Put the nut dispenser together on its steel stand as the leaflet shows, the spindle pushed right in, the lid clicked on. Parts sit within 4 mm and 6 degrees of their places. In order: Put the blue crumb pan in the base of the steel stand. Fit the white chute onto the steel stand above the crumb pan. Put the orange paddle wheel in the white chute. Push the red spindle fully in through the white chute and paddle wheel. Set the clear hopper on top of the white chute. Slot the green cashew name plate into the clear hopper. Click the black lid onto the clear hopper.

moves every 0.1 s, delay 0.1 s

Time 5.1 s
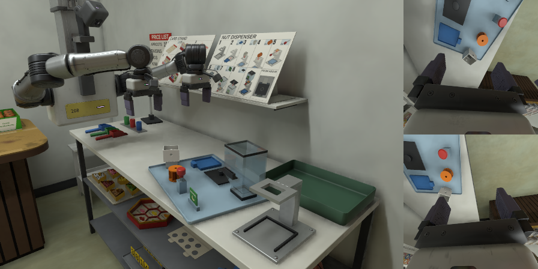C519 R450553479500600500423500436094e370519485 L494553514500600500423500436094e482519594

hold
R500498500 L500498500
R500492500e500492500 L500492500e500492500
R500484500e500484500 L500484500e500484500
R500477500e500478500 L500477500e500478500
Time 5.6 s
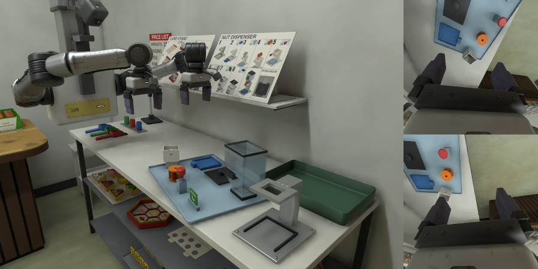C519 R450551479500600500423500436094e370518485 L493550514500600500423500436094e482518594

R500474500e501477501 L501474500e499477499
R500475500e501477501 L500475500e499477499
R500478500e501478501 L500478500e500478500
R500480500e500479500 L500480500e500479500
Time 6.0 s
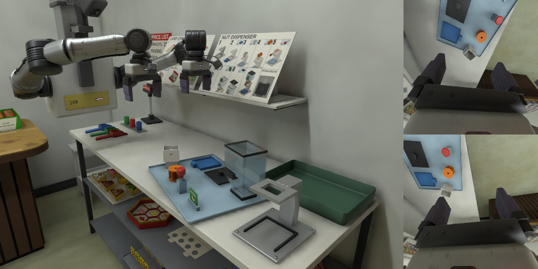C519 R450540479500600500423500436094e370508486 L494540514500600500423500436094e482508593

R500480500e500480500 L500480500e500480500
R500482500e500481500 L500481500e500481500
R500482500e500482500 L500481500e500481500
R500481500e500481500 L500481500e500481500
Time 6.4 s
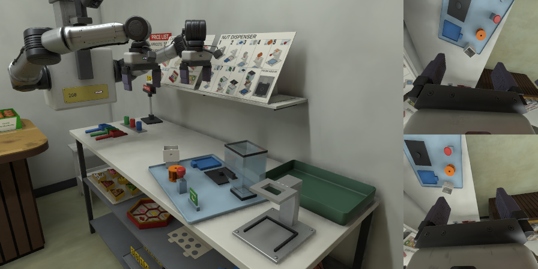C519 R450532479500600500423500436094e370499486 L494531514500600500423500436094e482500594

R500482500e500481500 L500482500e501482500
R500486500e500483498 L500486500e501483501
R500493500e500489498 L500493500e502489501
hold
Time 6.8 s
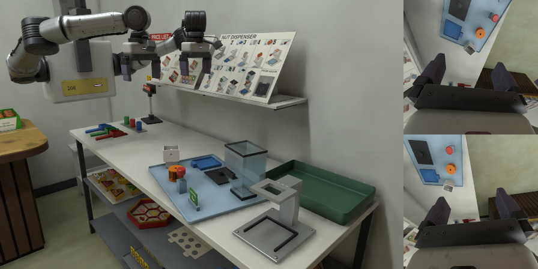C519 R450525479500600500423500436094e370492486 L494525514500600500423500436094e482492594

hold
hold
hold
R504508516506503496500
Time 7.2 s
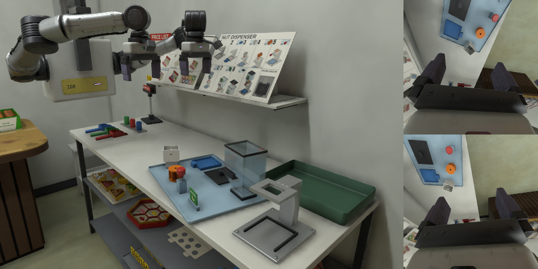C519 R450525479500600500423500436094e370491485 L494525514500600500423500436094e482491594

R508517533514506493500
R508523551523510492500
R507522563529514492500
R502516571534518494500
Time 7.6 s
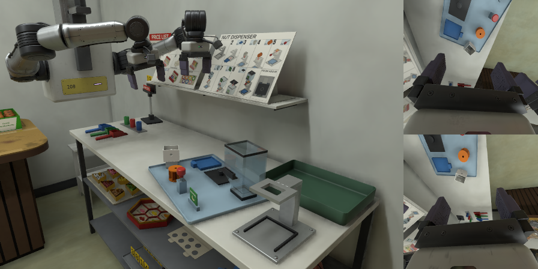C519 R453532495510597523418521447094e368496481 L494525514500600500423500436094e482491594

R496508574538520498500
R491498572540522504500e486533484
R487490567542523510500e485530486
R484484559542522515500e486529488
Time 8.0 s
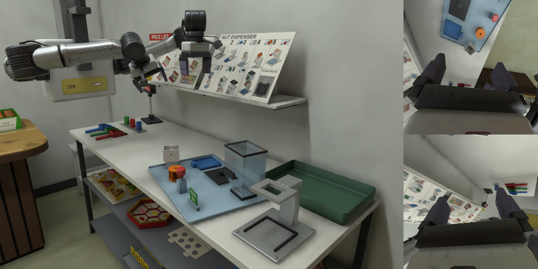C519 R451534525524573564408538492094e363510474 L494525514500600500423500436094e482491594

R483481551541521519500e487527490 Le500499500
R484478543540520523500e487522491
R485478535539519526500 L499499500
R486479527538518528500 L494495500499499499500
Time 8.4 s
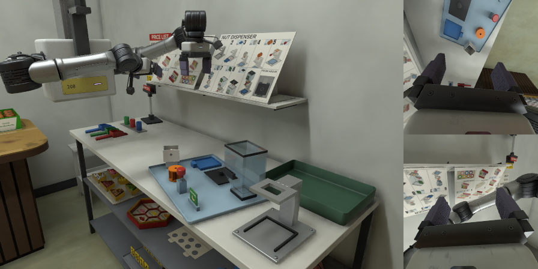C519 R444526545533535588406501534094e357520470 L494525514500600500423500436094e482491594

R488481520536517530500 L488490501499498499500
R492485513535516533500 L479483504498496498500
R495488508535516534500 L470476505497494497500
R497494503535516535500 L465471505497493496500
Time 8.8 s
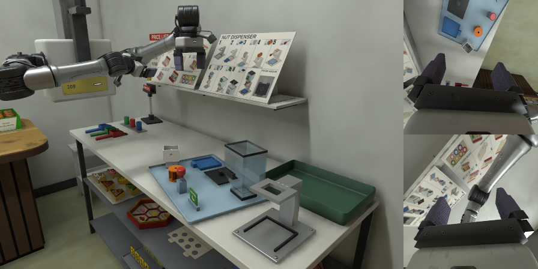C519 R440519553547506588430441541094e352525467 L487519515503600497426500432094e482488596

R499499499534516536500 L462469505497493496500
R502505494533517538500 L460468505497493496500
R503511490532518538500 L460468506497493496500
R503519486530519539500 L461468506497493496500e486474503
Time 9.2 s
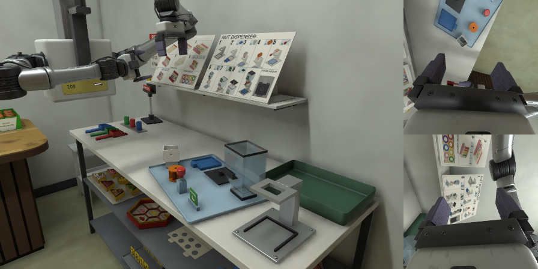C519 R440519552567496574482402511094e348525465 L471506517509599493434501425094e479480599

R501526484530521540500 L461468506497493496500
R499533481528523540500e493494497 L461468506496493496500
R495539480527524541500 L460469506496493496500
R488545479525526542500 L463471506497493496500
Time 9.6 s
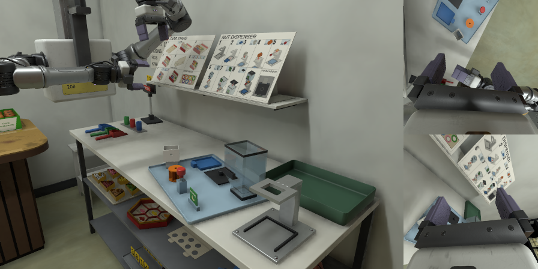C519 R440531545585515551535413466094e344522463 L454493520517598489442501418094e473469599

R482548479523528542500 L467474505498494497500
R474551478520530543500 L475479503498495498500
R466551479517531543500e497489499 L484486502499497498500e493494498
R456549481514532544500e498486500 L492494501499499499500e494493500
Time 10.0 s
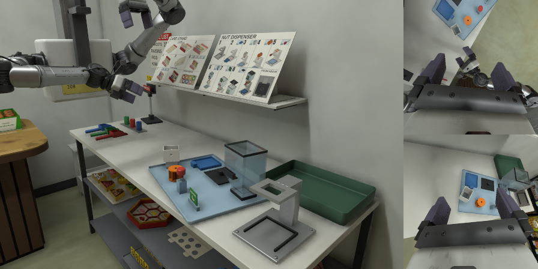C519 R431552536579555526552462423094e341520462 L441483521522597488450500414094e465461598

R448546482511532545500e499487501
R439539484507532546500e500485501
R434531487503531546500e502485501
R440518488499525540500
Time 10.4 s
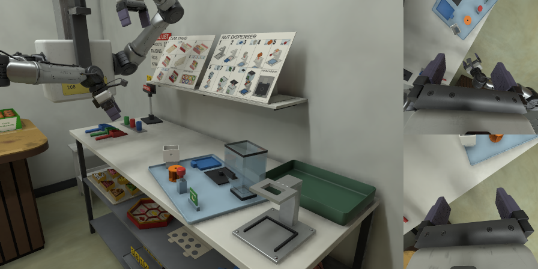C519 R407570529537593508520500402094e340515462 L440481522523597487450500414094e464459598

R451510490496518532500
R472502494497509519500
R491501498
hold
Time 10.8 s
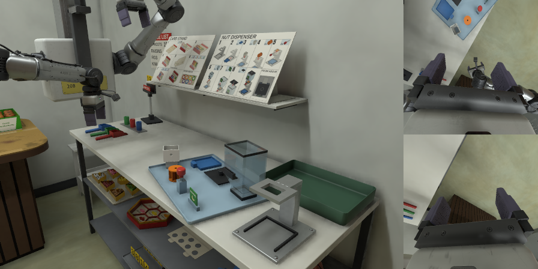C519 R390574525500600500498500400094e340510462 L440482522522597487450500414094e464458599

R501500501
hold
B506500505
B515500513
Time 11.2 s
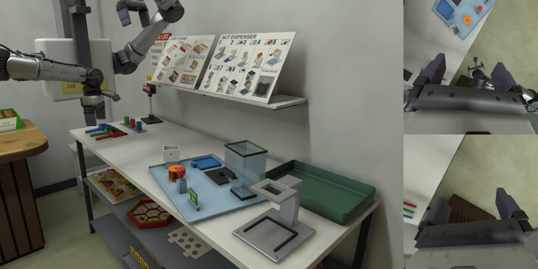C519 R390574525500600500498500400094e341510463 L440482522522597487450500413094e464458599

B527500522
B537499530
B547498538
B555497545
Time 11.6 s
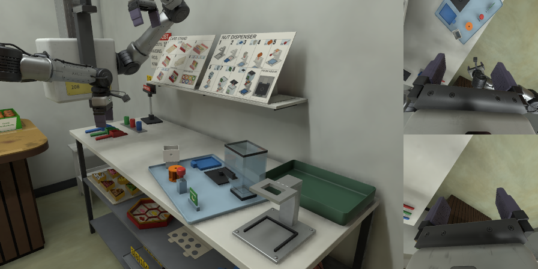C519 R403574519500600500505500400094e355510455 L453482519523597489456500410094e470458598

B561494550
B565491553
B566489555
B566487555
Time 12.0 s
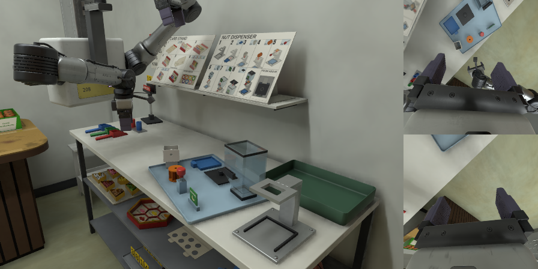C519 R430574506500600500520500402094e390510437 L479482514525597492470500405094e484458595

B564484554
B559482550
B553482546
B545483540
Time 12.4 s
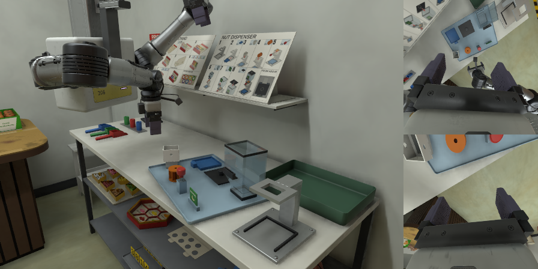C519 R456574494500600500535500406094e429510420 L504482510526597496485500401094e496459591

B536485533
B526488524
B516492515
hold
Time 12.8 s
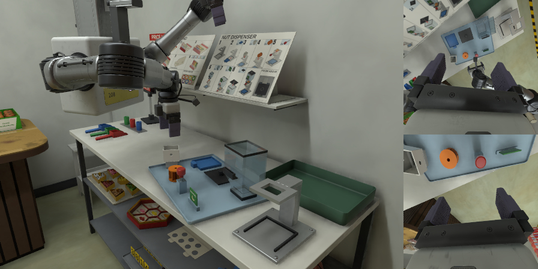C519 R470574489500600500544500410094e453510411 L516482508526597498494500400094e503459588

hold
hold
hold
hold
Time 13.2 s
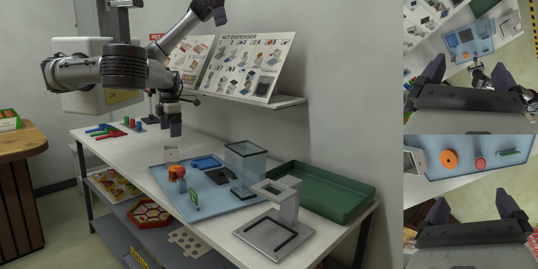C519 R470574489500600500544500410094e455510411 L516482508526597499495500400094e503458588

hold
hold
R502505505500500500460
R505510512500500500460
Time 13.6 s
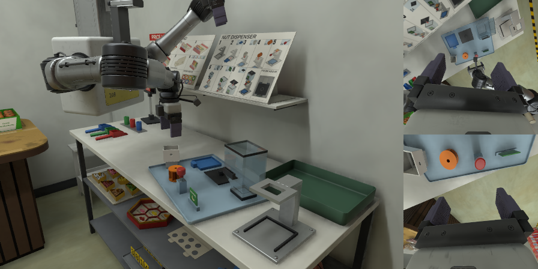C519 R471574489500600500544500410094e455510411 L517482508526597499495500400094e503458588

R509518523500500500460
R511524532500500500460
R512529539500500500467
R512531542
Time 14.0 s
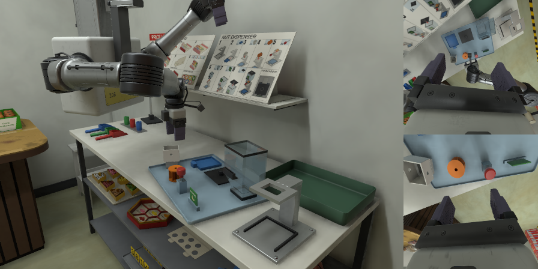C519 R475583500500600500544500410069e463516419 L517482508526597499495500400094e503458588

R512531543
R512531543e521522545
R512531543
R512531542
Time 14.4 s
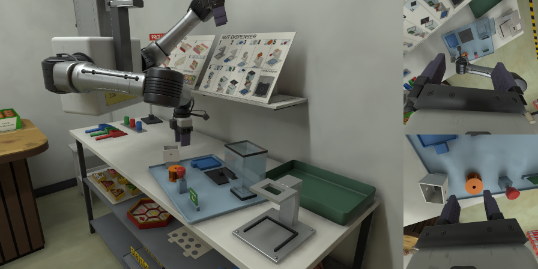C519 R480596518500600500544500410050e473526437 L517482508526597499495500400094e503458588

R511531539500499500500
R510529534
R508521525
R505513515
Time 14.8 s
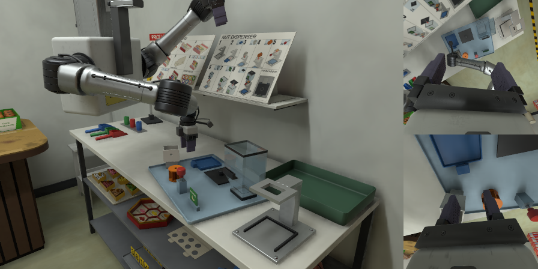C519 R484609534499600500545500411050e478537455 L517482508526597499495500400094e503459588

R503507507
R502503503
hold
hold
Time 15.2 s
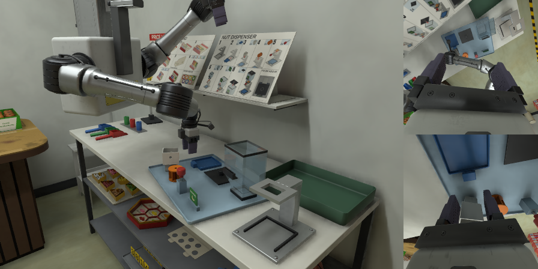C519 R485612537500600500545500411050e478540460 L517482508526597499495500400094e503459588

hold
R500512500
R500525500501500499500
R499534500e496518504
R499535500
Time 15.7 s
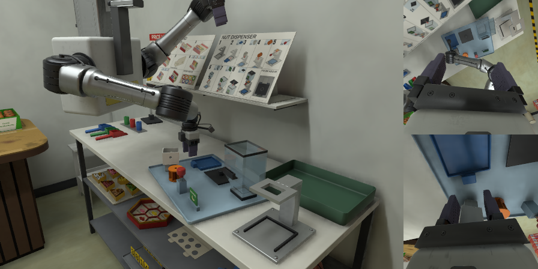C519 R485617537500600500545500411050e477543460 L517482508526597499495500400094e503459588

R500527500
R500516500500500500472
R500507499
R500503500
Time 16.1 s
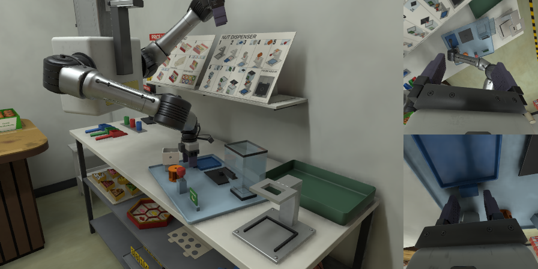C519 R485628537501600501545500411050e476549462 L517482508526597499495500400094e503458588

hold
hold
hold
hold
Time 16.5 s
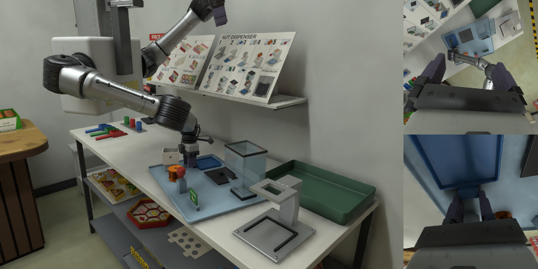C519 R485629537501600501545500411032e475550462 L517482508526597499495500400094e503458588

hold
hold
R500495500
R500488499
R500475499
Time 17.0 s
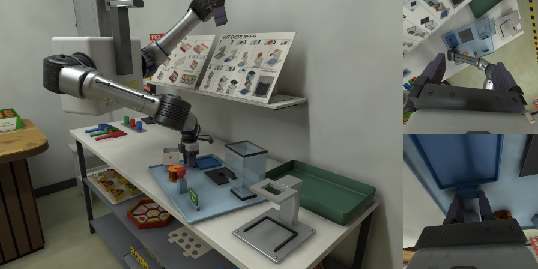C519 R485627537501600500545500411031e476550462 L517482508526597499495500400094e503458588

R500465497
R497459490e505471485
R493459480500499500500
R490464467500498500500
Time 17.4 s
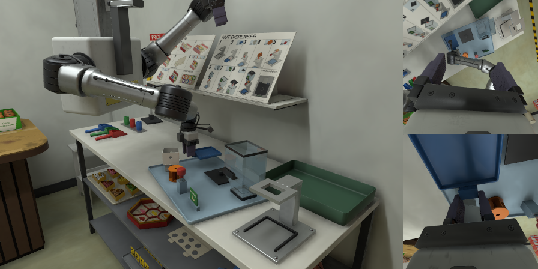C519 R484612534501600501545500411031e477541458 L517482508526597499495500400094e503459588

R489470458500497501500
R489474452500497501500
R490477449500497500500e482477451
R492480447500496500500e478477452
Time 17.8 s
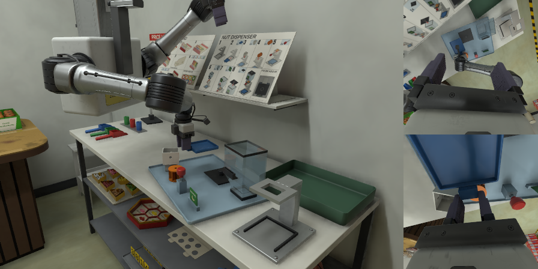C519 R480600516501600501549501413031e474531440 L517482508526597499495500400094e503459588

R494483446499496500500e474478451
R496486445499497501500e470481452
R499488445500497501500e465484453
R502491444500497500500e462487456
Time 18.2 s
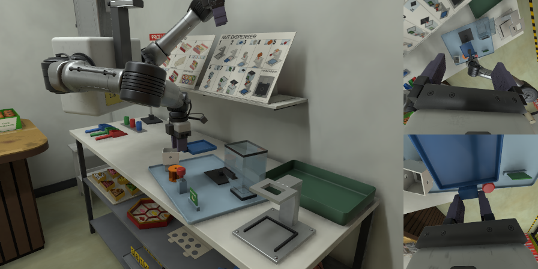C519 R477592493500600501553501415031e463521419 L517482508526597499495500400094e503459588

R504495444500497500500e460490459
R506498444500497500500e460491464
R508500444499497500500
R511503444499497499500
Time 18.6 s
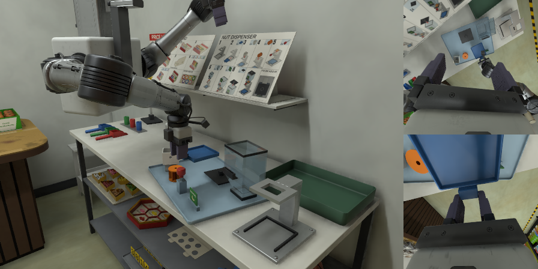C519 R479591469500600501557501418031e446517402 L517482508526597499495500400094e503459588

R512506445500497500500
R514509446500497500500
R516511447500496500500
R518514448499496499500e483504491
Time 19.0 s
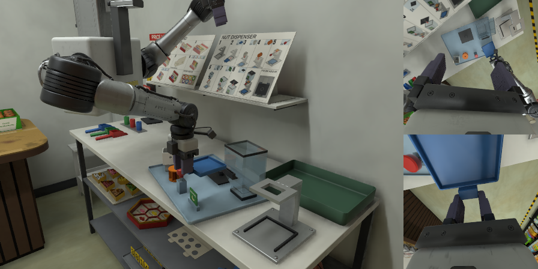C519 R485593446500600501561501421031e432517392 L517482508526597499495500400094e503459588

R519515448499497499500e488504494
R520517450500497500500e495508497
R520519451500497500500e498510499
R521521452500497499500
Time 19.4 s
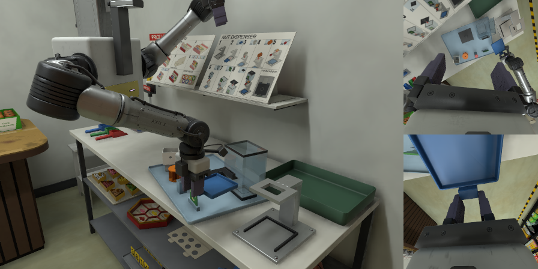C519 R493600424500600501565501424031e427520389 L517482508526597499495500400094e503459588

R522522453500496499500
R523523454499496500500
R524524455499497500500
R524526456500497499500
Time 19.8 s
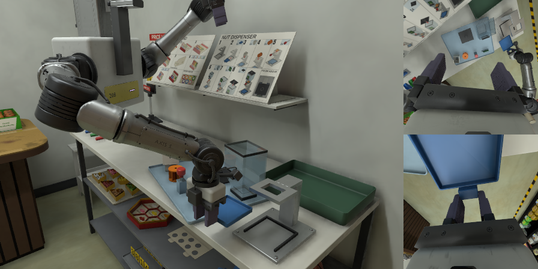C519 R502610403499600501569501427031e429526391 L517482508526597499495500400094e503459588

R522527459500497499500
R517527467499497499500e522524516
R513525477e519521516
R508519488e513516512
